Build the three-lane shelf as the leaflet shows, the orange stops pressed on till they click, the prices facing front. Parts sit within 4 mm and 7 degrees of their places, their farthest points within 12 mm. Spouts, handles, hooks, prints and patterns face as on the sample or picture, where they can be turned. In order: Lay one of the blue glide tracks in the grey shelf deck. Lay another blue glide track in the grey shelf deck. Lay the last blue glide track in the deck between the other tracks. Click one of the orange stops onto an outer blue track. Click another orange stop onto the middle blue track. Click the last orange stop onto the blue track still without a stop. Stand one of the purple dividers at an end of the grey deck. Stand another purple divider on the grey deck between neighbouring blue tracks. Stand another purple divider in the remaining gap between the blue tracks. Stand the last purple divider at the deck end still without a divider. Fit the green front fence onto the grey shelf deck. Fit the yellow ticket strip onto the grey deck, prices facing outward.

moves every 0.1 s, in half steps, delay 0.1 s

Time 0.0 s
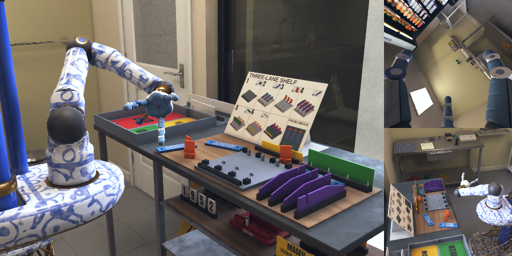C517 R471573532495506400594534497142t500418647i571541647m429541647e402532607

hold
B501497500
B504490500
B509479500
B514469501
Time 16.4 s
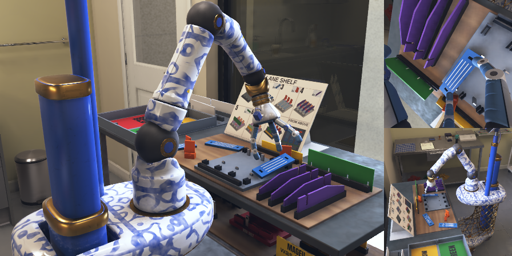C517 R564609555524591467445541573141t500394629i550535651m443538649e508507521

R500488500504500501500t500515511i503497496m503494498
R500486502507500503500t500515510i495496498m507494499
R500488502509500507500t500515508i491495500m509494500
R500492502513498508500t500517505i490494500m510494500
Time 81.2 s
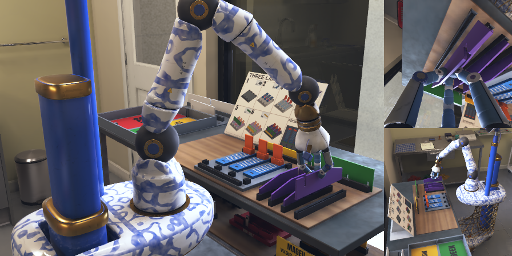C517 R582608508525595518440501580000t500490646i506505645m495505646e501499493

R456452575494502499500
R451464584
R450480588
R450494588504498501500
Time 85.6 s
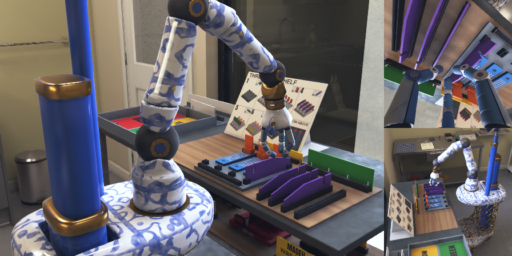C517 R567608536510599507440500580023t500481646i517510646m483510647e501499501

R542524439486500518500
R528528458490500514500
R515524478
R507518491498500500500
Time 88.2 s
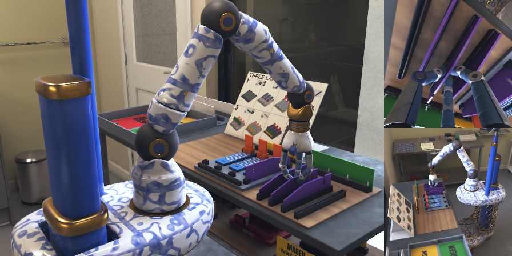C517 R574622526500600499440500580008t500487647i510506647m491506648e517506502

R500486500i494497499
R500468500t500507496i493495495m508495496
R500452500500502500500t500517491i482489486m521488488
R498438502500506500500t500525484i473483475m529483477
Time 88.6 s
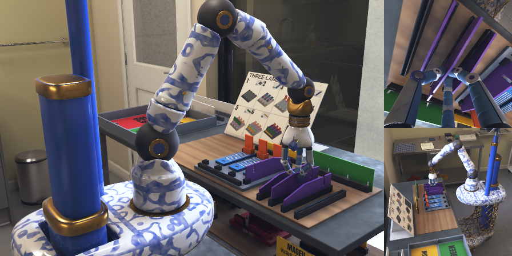C517 R574617526500600499440501580003t500487647i505504646m492505645e515505502

R495432507502512498500t500526484i472483474m529483475
R488438514505524491500i472483474
R483448521506536489500
R480456527510546486500
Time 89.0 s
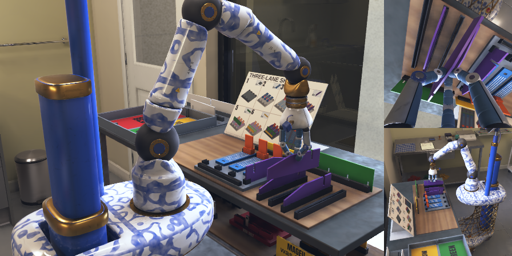C517 R572602529506600502456501590000t500489646i505504646m495504645e502500501

R476464532514554486500
R473468534518558485500
R475470534520558487500
R475472536523560493500
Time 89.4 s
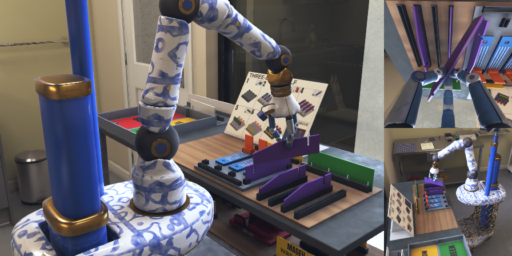C517 R567595537519598509497492600000t500489646i505504646m495504645e489497499

R473474536524562499500
R471474540523566503500
R469478541523568509500
R470482543524570513500
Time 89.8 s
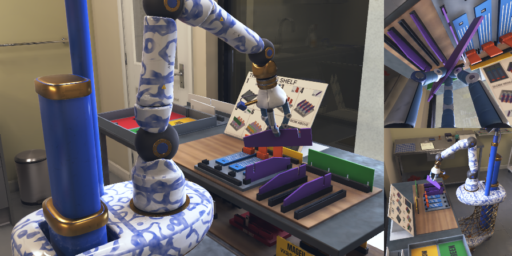C517 R561590544524596514539477589000t500489646i505504646m495504645e483496498

R472488542522568515500
R472492544522570515500
R472496542520570515500
R470502543521570517500
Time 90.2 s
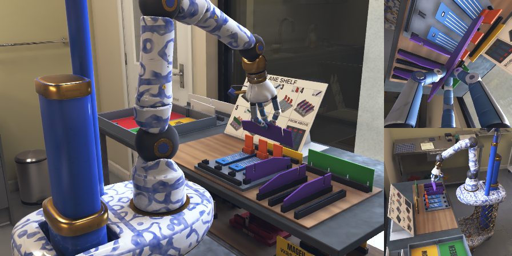C517 R555587554523596517580471553000t500489646i505504646m495504645e481496498

R470508543521570517500
R471512540519570518500
R472516542515568520500
R473520540509564523500
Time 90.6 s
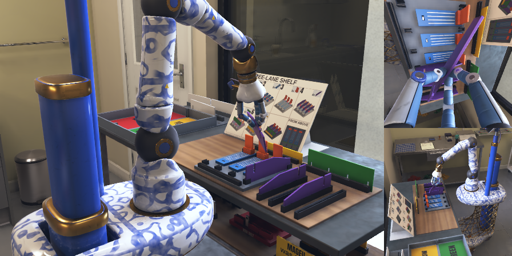C517 R548590564520596518598481494000t500489646i505504646m495504645e483496500

R475522540503562524500
R477524538497562523500
R477524538495560523500
R477526536493558521500
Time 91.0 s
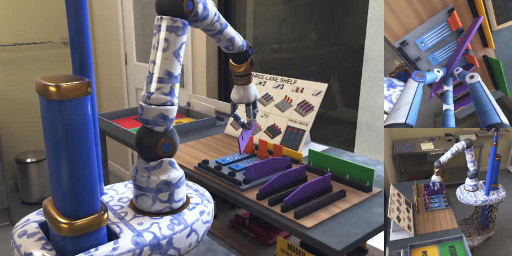C517 R542595573509599510586497450000t500489646i505504646m495504645e492498507

R478530531490554518500
R482538527490546514500
R487542522491536509500
R492544513495522507500
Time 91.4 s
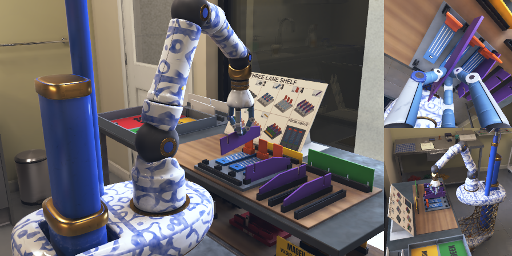C517 R538602578502600502566500425000t500489646i505504646m495504645e498501514

R497544507498510502500
R500534502500504500500
R500520500
R498510498
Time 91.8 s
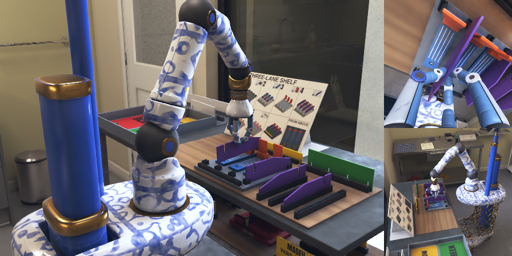C517 R538611579500600500560500420000t500489646i505504646m495504645e503504520

hold
R500500500
hold
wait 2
R502502502497500505500
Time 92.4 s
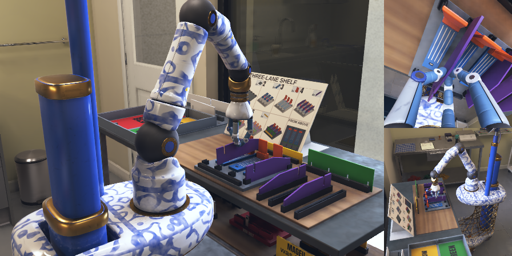C517 R537612579500600500560500420000t500489646i505504646m495504645e503505520

R502506502495502509500
R502510502495502509500
R502512502
R502516500498500502500
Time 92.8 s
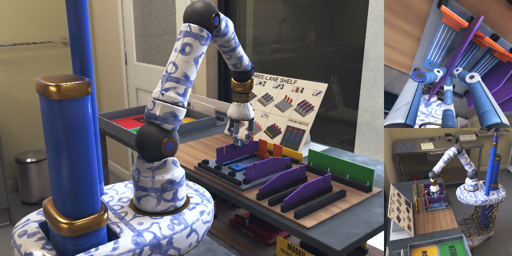C517 R538613580495600497559501419000t500489646i505504646m495504645e506506522

R500518500
R500518500
R500520500
R502522500
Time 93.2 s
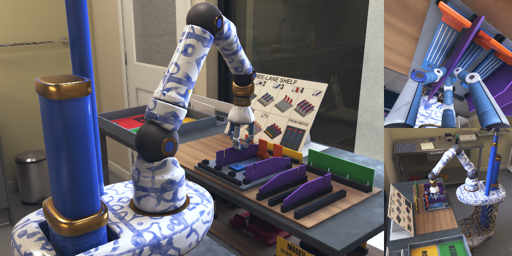C517 R538617580494600496559501419000t500489646i505504645m495504645e508508524

R502520502
hold
hold
R500504500t500519489i478486482m522487483
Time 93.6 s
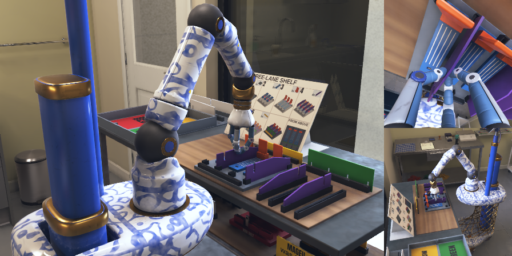C517 R538619580494600497559501419000t500489646i505504645m495504645e509508525

R500500500t500507497i492495495m508495495
R500500500t500499500i501500500m499500500
R500498500t500499500i501501500m499501500
R500494500t500499499i501500499m499500499
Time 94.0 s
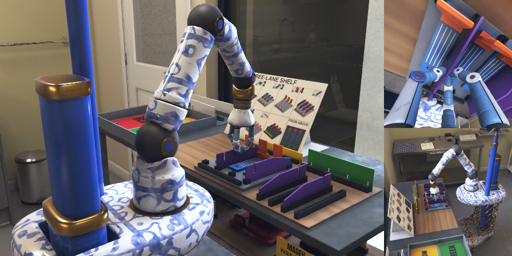C517 R538618580494600496559501419003t500487647i506505646m493505645e508508525

R502486498t500499499i501501499m499501499
R503470493502500500500t500495499i506503500m495502500
R508460485506500497500t500492500i508504501m493503501
R519462467509500491500i508504501m493503502
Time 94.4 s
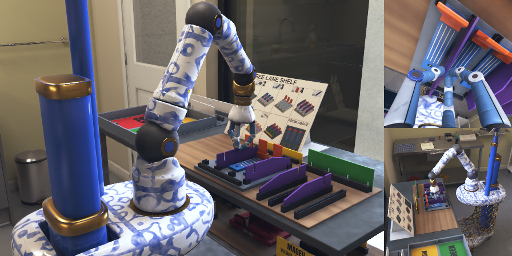C517 R539613578495600498559502419014t500482646i511508646m489507645e506506521

R533468451512500486500t500498501m495502502
R543478433516500482500t500502500i503501500
R551488420517500475500t500502500m498501500
R554494415514502474500t500501500
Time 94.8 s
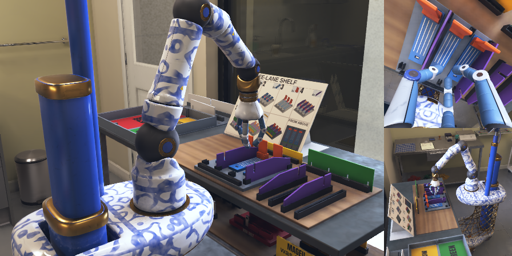C517 R548608565509599510560502420022t500480646i516510646m484509647e497499509

R554498415511502476500
R556498415504500483500
R558498415497500490500
R559500417492500499500
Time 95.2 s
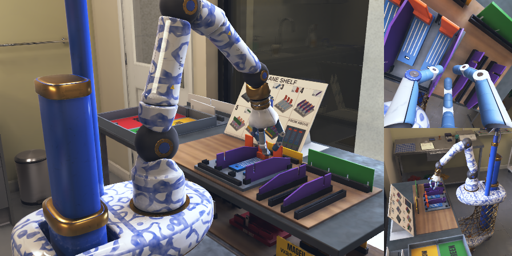C517 R559607549521597514559499419022t500480646i516510646m484510646e492497503

R559502417487500508500
R561502416486500514500
R559504419486500518500e561520491
R554508424487500520500
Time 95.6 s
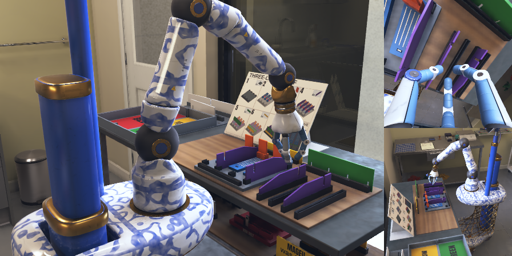C517 R573608528511599505560497420022t500481646i516510646m483510646e503500501

R549512432491500520500
R538518452494500513500
R523524466495502509500
R512520482
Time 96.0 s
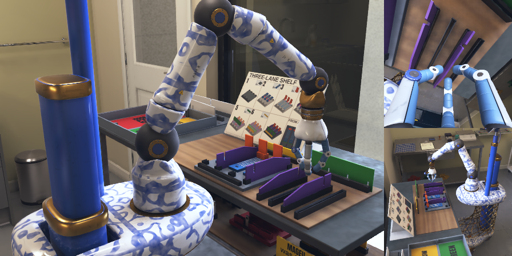C517 R581611517501600500560500420022t500481646i516510646m483510646e513504499

R505514495498500500500
R500508500
R500504500
hold
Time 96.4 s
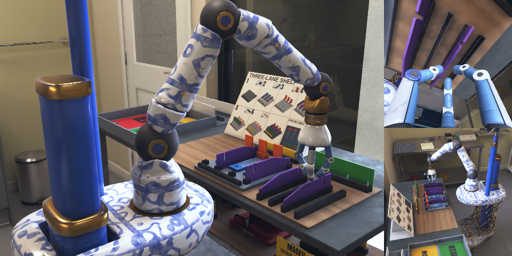C517 R582614515499600499560500420022t500481646i516510646m483510646e516506500

hold
hold
R498506500
R498514500
R500522500
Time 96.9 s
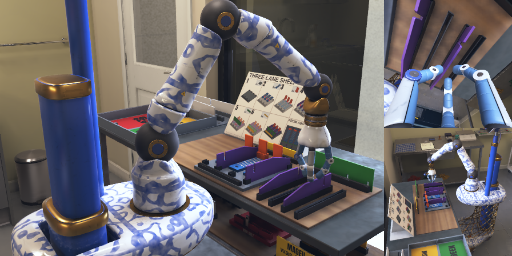C517 R582615515500600499560500420022t500481646i516510646m483510646e516506500

R500526500
R500524500
R500516500
R500508498
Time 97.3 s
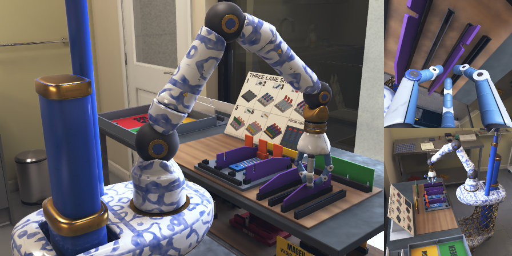C517 R582620515499600499560500420022t500481646i516510646m483510646e519508500

hold
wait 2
R500502500t500505500i496498500m504498500
R500504500
Rt500505500i496497500m504498500
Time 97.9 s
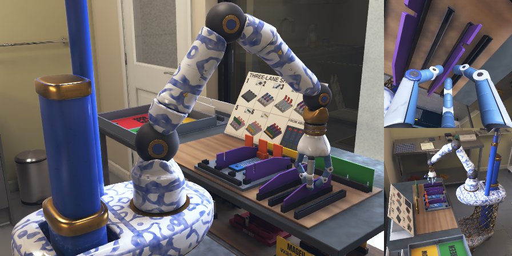C517 R582621515500600499560500420019t500483646i515509646m485509646e520508500

Rt500505500i496497500m504497500
Rt500505500i496497500m504498500
Rt500505500i496498500m504497500
Rt500499500i500499500m505497500
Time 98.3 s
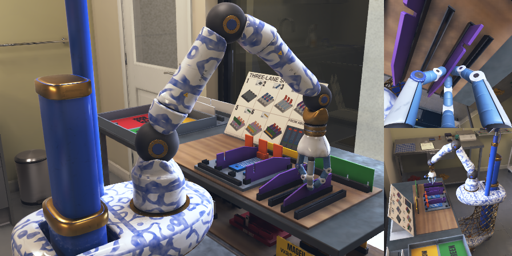C517 R582621515500600499560500420010t500488647i511507647m489507647e520508500

hold
R500494500i501500499m506496499
R500486500t500506497i494497497m506496496
R498468500500498500500t500517492i481490489m518489487
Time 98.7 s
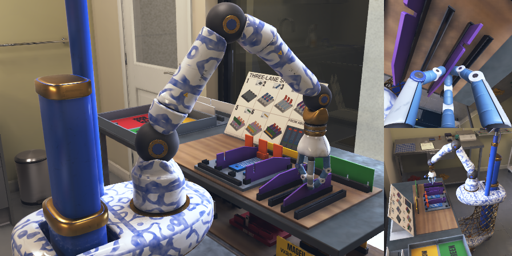C517 R582621515500600499560500420007t500486647i511506646m493505647e519508500

R498452502502496500500t500525485i472484478m527484476
R495444507501488496500t500526483i472483476m529482473
R490444512501478492500m528482474
R483454521502464488500
